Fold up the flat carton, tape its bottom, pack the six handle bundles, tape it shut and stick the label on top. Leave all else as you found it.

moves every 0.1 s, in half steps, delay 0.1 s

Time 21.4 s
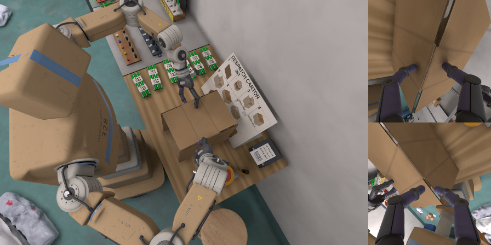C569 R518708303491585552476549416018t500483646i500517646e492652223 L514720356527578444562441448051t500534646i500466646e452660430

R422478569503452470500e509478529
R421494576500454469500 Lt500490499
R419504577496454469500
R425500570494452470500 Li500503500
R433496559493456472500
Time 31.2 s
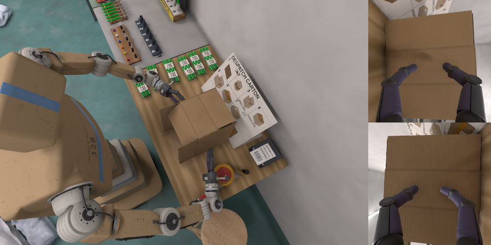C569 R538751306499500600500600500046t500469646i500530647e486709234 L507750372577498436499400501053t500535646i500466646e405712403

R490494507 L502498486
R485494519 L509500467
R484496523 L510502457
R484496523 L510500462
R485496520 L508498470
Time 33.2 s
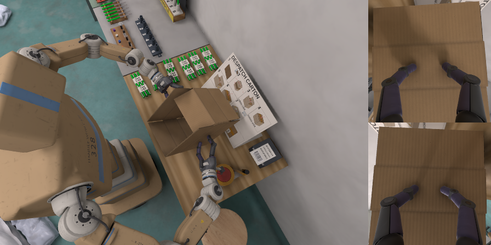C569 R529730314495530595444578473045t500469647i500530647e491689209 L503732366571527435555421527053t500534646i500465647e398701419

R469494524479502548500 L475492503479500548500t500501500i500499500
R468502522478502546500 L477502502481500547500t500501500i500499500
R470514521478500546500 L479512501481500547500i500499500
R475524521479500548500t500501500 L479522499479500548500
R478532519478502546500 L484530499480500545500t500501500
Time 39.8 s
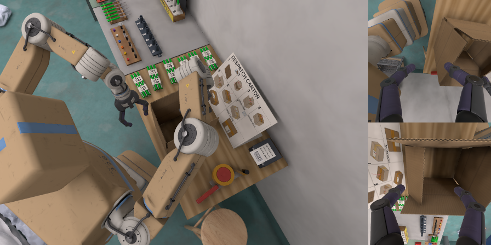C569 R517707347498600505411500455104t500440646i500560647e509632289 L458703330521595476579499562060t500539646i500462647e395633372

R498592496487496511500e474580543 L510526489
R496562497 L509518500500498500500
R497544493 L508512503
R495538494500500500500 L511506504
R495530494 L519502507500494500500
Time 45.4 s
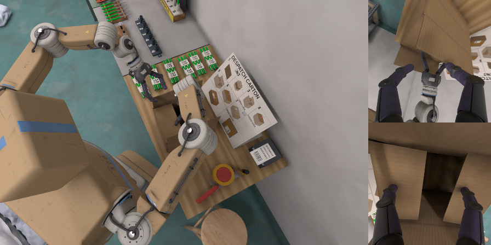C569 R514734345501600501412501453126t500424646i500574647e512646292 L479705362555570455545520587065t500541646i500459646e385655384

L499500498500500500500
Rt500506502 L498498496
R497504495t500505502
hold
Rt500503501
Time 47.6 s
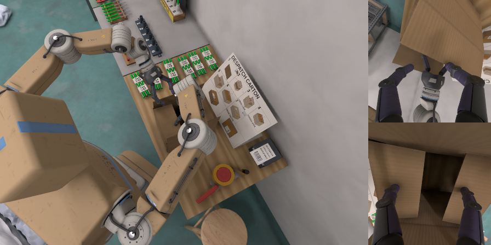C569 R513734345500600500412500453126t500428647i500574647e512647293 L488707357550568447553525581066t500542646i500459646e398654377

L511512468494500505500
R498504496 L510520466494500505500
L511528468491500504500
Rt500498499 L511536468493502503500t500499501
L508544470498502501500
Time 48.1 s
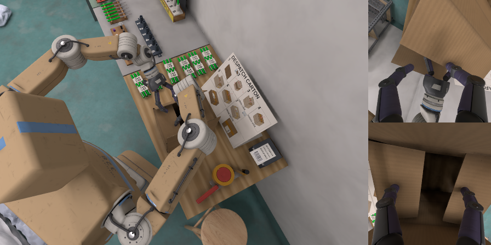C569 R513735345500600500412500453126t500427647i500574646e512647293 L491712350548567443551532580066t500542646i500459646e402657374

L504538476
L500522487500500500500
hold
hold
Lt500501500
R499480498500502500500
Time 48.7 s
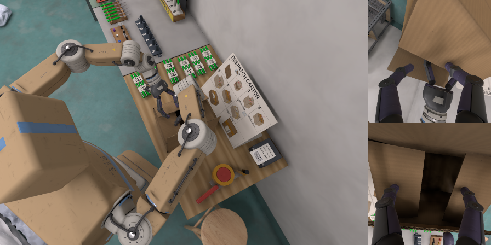C569 R513735345500600500412500453126t500427646i500574646e512647293 L493718347548567443552531580064t500540646i500459646e404662373

R503440501500506500500 Lt500502500
R504406503500508500500
R504394503500508500500e468440498
R509402496503508501500i500499500e481444487 Lt500503500
R523414484508506503500e509458473
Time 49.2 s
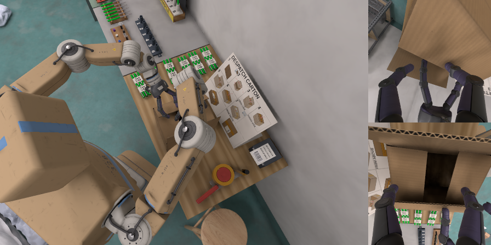C569 R514719346500600500410500457126t500426646i500575646e508638292 L493718347548567443552531580064t500540646i500459646e404662373

R544440468515504508500
R567462450523502511500
R579480438528502513500
R581494432530500512500 Lt500502501
R572506438527500509500
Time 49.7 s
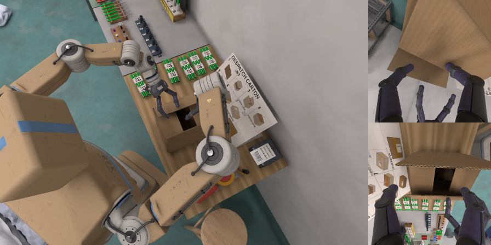C569 R528705338493598516408500461126t500425646i500574646e525631272 L493718347548567443552531580065t500541646i500459646e404662373

R556518451520500508500
R533520475512500506500 Lt500503500
R506514504
R489504523
R484500528
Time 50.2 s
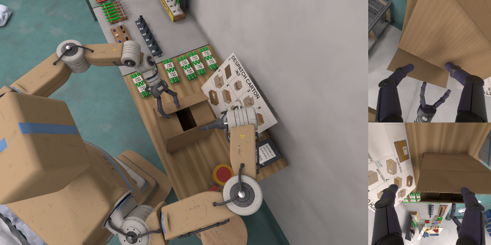C569 R540709329486594531408500460126t500425646i500574646e537637254 L493718347548567443552531580065t500541646i500459646e404662373

R485500525
R485502525i500500501
R484506528
R484508528
R484512526
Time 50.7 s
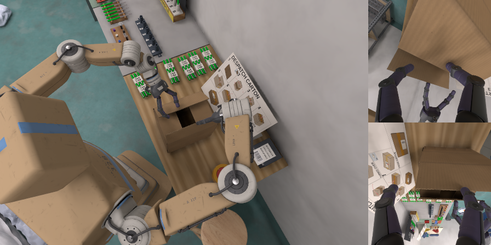C569 R538709336486594531408500460126t500425646i500575646e535638261 L493718347548567443552531580066t500542646i500459646e404662373

R485516525502502499500
R484526526
R484536526i500499500 Lt500501501
R485544525
R486546522i500496501
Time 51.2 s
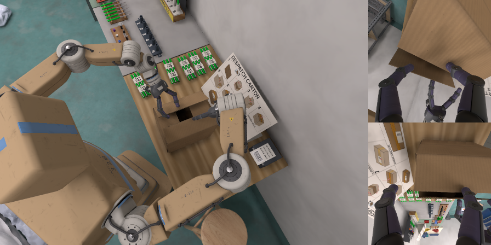C569 R534714343485594531408498460126t500425646i500577646e533641267 L493718347548567443552531580066t500542646i500459646e404662373

R489548519i500494502 L497500495t500501500
R492550515i500493503
R495552509i500492504
R496554502i500491504
R498544496i500490504 Lt500501500
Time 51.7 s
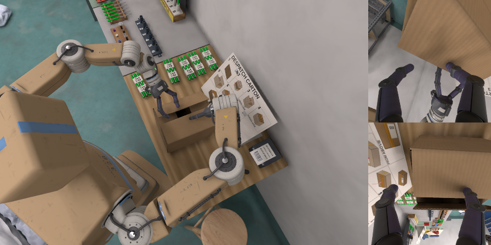C569 R532726348485594531408498460126t500425646i500578645e532648273 L493718347548567443552531580066t500542646i500459646e404662373

R500522496i500490504 Lt500501500
Ri500490504 Lt500500501
Ri500489504 Lt500500501
R501502497i500489504 Lt500499500
Ri500488504 L500508491501498502500
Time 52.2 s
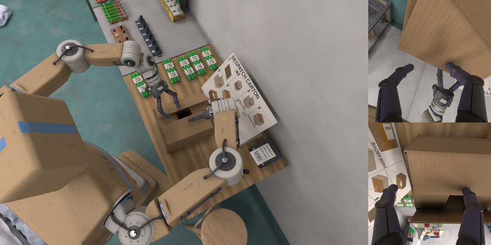C569 R532732348485594531408498461126t500425646i500577646e532651273 L493718347548567443552531580066t500542647i500459646e404662373

L506518480502494499500
Ri500488504 L507528472505490497500
L505536473511484495500
Ri500489504 L504536476516482492500
L502534481519484489500
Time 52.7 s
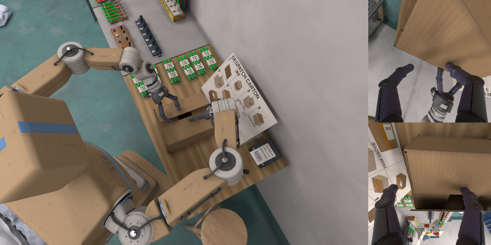C569 R532732348485594531408498461126t500425646i500574646e532651273 L495723343553569450546525585066t500542646i500459646e402667375

L500530487521488488500
L497528490520492490500
L497526493516496492500e500510500
Re497498504 L497528495514496493500
R500488500 L496522497511496495500
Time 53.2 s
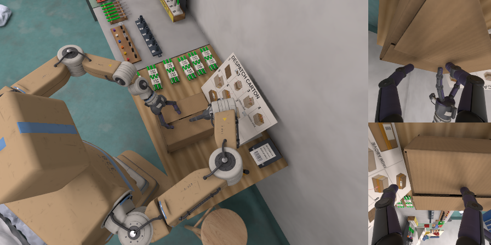C569 R532732348485594531408498461126t500425646i500574647e532652273 L496730341564570469539505592065t500541646i500459646e398672376

R499462498 Lt500501500
R499456498i500499500
R499472498i500507498 Li500500501
Ri500508497
R497496499i500506498
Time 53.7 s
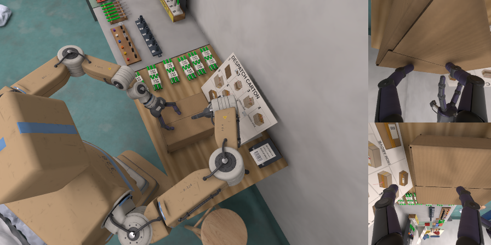C569 R532726348486594532408500461126t500425646i500567649e532647272 L496732340566570473538500593065t500541646i500459646e398673377

hold
Ri500502499
hold
R500496500 Li500499502
hold
Lt500501501
hold
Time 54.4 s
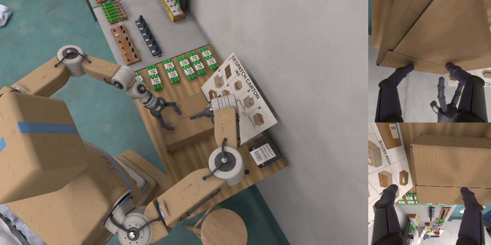C569 R533726348486594532408500461126t500425646i500574647e532647272 L496732340566570472538500592065t500541646i500460646e398673377

hold
R499496470497488495500t500512500i500488500 L497512499
R500494440496476491500t500513500
R502494417494462487500t500511500i500489500 Lt500501500
R503498405493452486500t500507500i500489500
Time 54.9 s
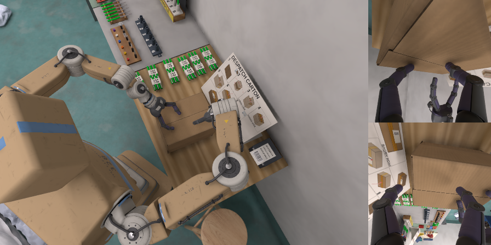C569 R533725340487595528413503450110t500437646i500563647e534646268 L496731340566570472538500592065t500541646i500460647e398673377

R505504404492448484500t500506500i500489500
R506510406492446484500t500505500i500489500e511478453 Li500498500
R506516411491446486500t500506500i500489500e509484458
R508522410491446486500t500507500i500489500e510496457
R511530408492448488500t500508500i500489500e516516450
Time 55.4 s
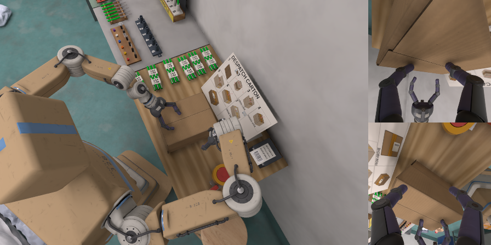C569 R535728315490598517448509415085t500446646i500547647e539640253 L496732340566570473538500592065t500541646i500459647e398673377

R512536405492446488500t500508500i500489500e520532444
R514542400492446488500t500508500i500488500e518540440 L496512500502500504500t500502500
R516546399495446489500t500508500i500495500e512532437
R518552398496444491500t500507500i500495500e508536429
R518554398494444492500t500511500e505540431
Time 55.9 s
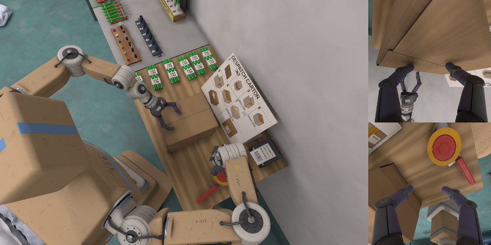C569 R540740289494599508495508400058t500459646i500533647e543647236 L496732340566570473538500592065t500541646i500459646e398673377

R515556402494444492500t500507499i500486497e500546436 Li500498501
R514552418494446492500t500504500i500498500e498538450
R511550430494446492500t500509498i500488497e497532461
R509544449495450494500t500502500i500505501e499530474
R503530470496460497500 Li500497501
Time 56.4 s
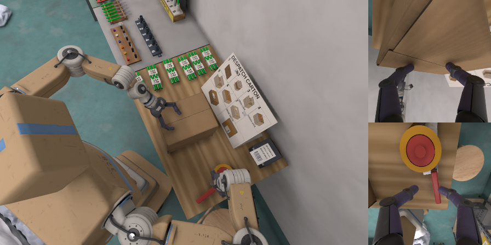C569 R544754267499600502544502410036t500471645i500523645e543658220 L496732340566570473538500592065t500542646i500460646e398672377

R500516487498474496500
R498506496499488498500
hold
hold
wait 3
R496496502
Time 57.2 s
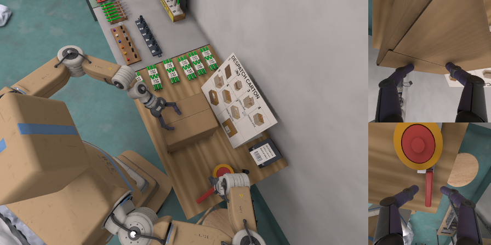C569 R545758264500600500558500419044t500469646i500530647e543661218 L496732340566570473538500592065t500541646i500459646e398673377

hold
Li500497501
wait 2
R497522499 Li500496502
R497546499e501526511
R497554499
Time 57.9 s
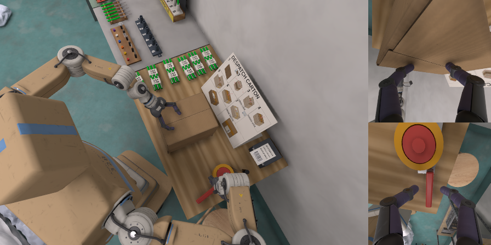C569 R545760264500600500558500418044t500469646i500530647e543661219 L496732340566570472538500592065t500541646i500460647e398673377

R497550499 Li500496501
R497548499
R497544499
R499528498
hold
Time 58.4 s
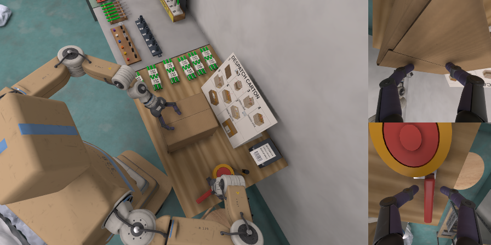C569 R545774264499600500558500418044t500469646i500530647e544668223 L496732340566570472539501592065t500541646i500459647e398673377

hold
hold
Rt500505500i500495500 Li500496500
Lt500502501
Ri500495500
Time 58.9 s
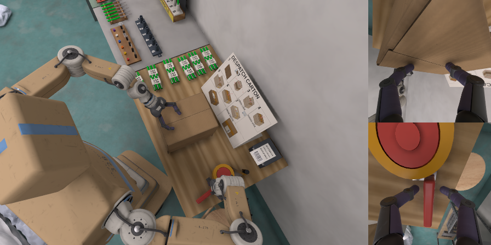C569 R545776264500600500558500418040t500472646i500528647e544669224 L496732340566570472538501592065t500541646i500459647e398673377

Rt500504500i500495500
Rt500504500i500495500
Rt500504500i500495500
Rt500504500i500495500 Li500496501
Rt500504500i500495500
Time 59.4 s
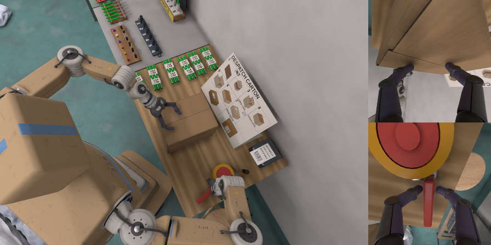C569 R545776264500600500558500418026t500478646i500521647e544669224 L496732340566570473538500593065t500541646i500459646e398673377

Rt500504500i500495500
Rt500504500i500495500 Lt500503500
Rt500501500i500498500
Rt500513495i500480491
Rt500525488i500464479 Lt500503500
Rt500533481i500455468
hold
Ri500455468
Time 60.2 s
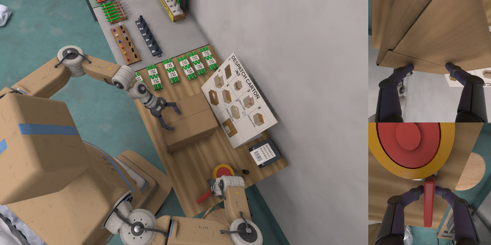C569 R545776264500600500558500418015t500484645i500515646e544669224 L496732340566570473538500592065t500541646i500459647e398673377

hold
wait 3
R495494507508506503500
R493490519520516508500 Lt500503500
R492486526528524516500
R493482528531526518500
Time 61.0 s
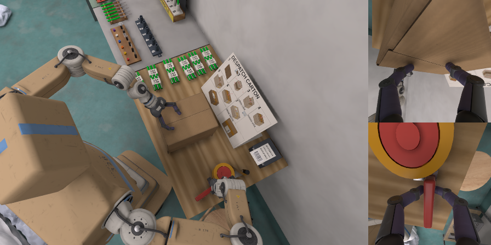C569 R544775267496600509551510415015t500484645i500515646e543669221 L496732340566570472538500592065t500541646i500459647e398673377

R495476527532526520500
R499472525531526523500
R502468523531526523500 Li500495500
R506466522529524524500
R507464519528524526500
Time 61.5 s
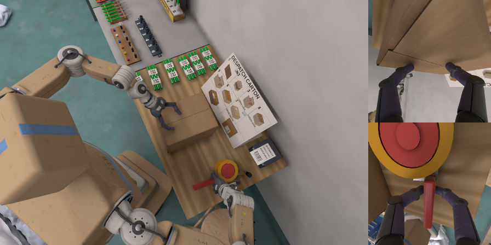C569 R544769274482591537525541412015t500484645i500515646e540669209 L496732340566570472538500592065t500541646i500459646e398673377

R512460516528524526500 Li500495501
R516458510526522527500
R520456508526520530500
R523454507526520532500
R526456503526518532500
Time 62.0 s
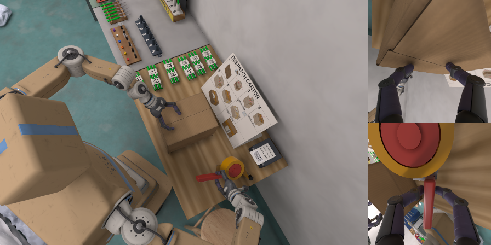C569 R548759279470573561494563422015t500484645i500515646e538669203 L496732340566570473538500592065t500541646i500459646e398673377

R532454498525518533500
R535454494525516533500
R530446501520514532500
R518432518514510529500
R509418533509508527500
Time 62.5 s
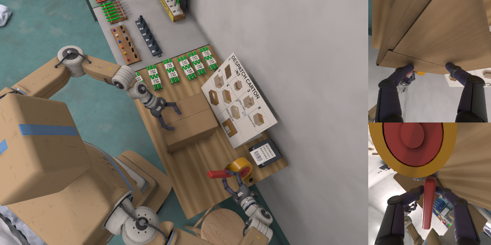C569 R556746279462549578463570438015t500484645i500515646e538671203 L496732340566570473538500592065t500541646i500459646e398673377

R508414539506508526500
R508416539506508526500 Lt500503501
R508416540509508527500
R509422542508508530500 Li500495502
R510428548509508531500
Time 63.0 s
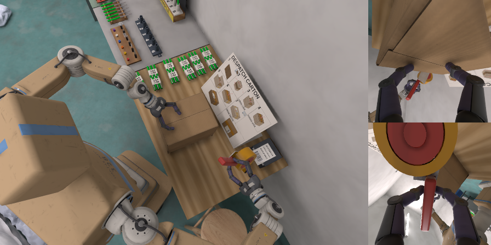C569 R559724290457534584442560445015t500484645i500515646e538669204 L496732340566570473538500592065t500541646i500459646e398673377

R513432554508510534500
R514434557508512536500
R514434556508512536500 Lt500503500
R512436557508512536500
R513434558509512538500 Li500495500
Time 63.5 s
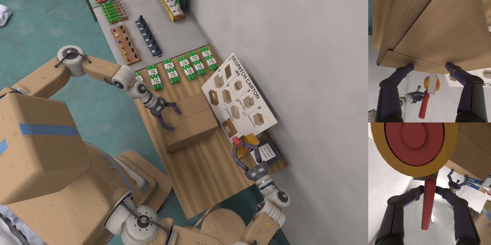C569 R563707305457514589420540455015t500484645i500515646e540673210 L496731340566570472538500592065t500541646i500459647e398673377

R513436558509512538500
R508448545508510530500
R501472520
R497490504
R497496499502500499500
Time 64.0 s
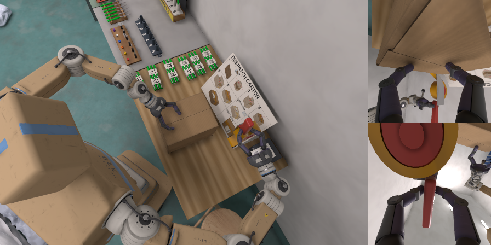C569 R565696316461500592410520462015t500484645i500515646e541678215 L496732340566570473538500592065t500541646i500459647e398673377

R497496499 Li500495501
hold
R488496521501500497500
R473498560500502496500
R462498587
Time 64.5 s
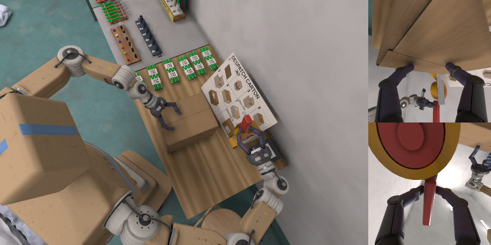C569 R564696319462500592410521462015t500484645i500515646e541678216 L496732340566570473538500592065t500541646i500459646e398673377

R459498595498500496500 Lt500503500
R461498594498500496500e507500565
R462498592498502496500
R461496585
R464498577
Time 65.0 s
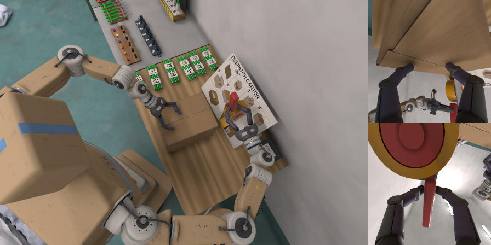C569 R555697344462502593410522463015t500484645i500515646e543679230 L496732340566570472538500592065t500541646i500459647e398672377

R468498567498500501500
R471498559497500504500
R474498543494500512500
R484494523493502521500
R488494508489502528500
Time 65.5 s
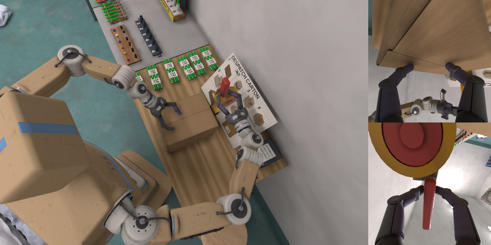C569 R547697359462503592409515462015t500484645i500515646e541681243 L496732340566570472538500592065t500541646i500459647e398672377

R491496500488500530500
R490496498487498533500
R489496496485500534500
R488496497486500536500
R489496496486498536500
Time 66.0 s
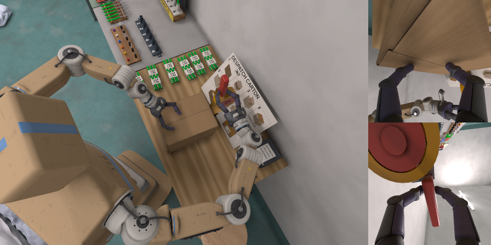C569 R546697359462503592408485463016t500483645i500515646e541682244 L496732340566570472538500592065t500541646i500459647e398672377

R490498498488498530500
R490498498
Lt500503501
hold
Rt500534481i500456470
R488486497500500509500
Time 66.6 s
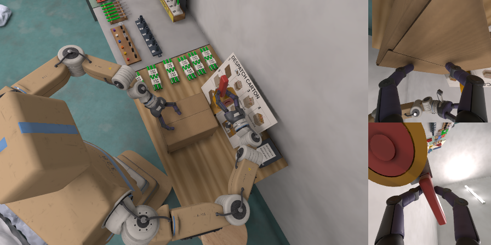C569 R546697359461503592412471464017t500482645i500515646e541683243 L496732340566570473538500592065t500541646i500459647e398672377

R481466493501500515500
R477450493502500514500
R476446492502500508500 Lt500503500
R469454491502500499500
R459468484504498489500
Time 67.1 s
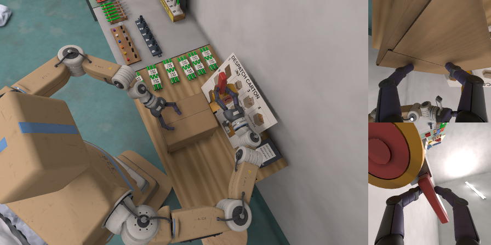C569 R543688358463499593412469464018t500481646i500515646e542682240 L496732340566570473538500592065t500541646i500459647e398672377

R448482480506498484500
R443496479507498481500
R443502479508498480500
R441506479509498478500
R443508479510498475500
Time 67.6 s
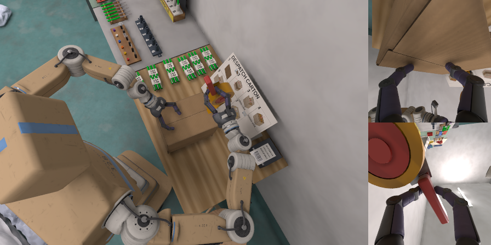C569 R532685353463499593408491463018t500481646i500515646e542681232 L496732340566570472538500592065t500541646i500459647e398672377

R445512478509498473500
R448516480509498473500
R451520481510500471500e498500487
R453518481508500476500 Lt500503500
R451514481507498481500
